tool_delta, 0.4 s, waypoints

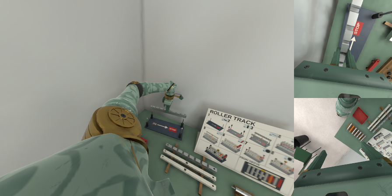R 362 88 -140, 0 100 0, -31 0 95, 110. L 165 501 617, 1 100 0, -40 0 -91, 18. Base. Head 72 32. Camera 1443, 0 53 85, 100 0 0

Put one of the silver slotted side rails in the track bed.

R500500500 L500500520500500500482 B500500500 E500500
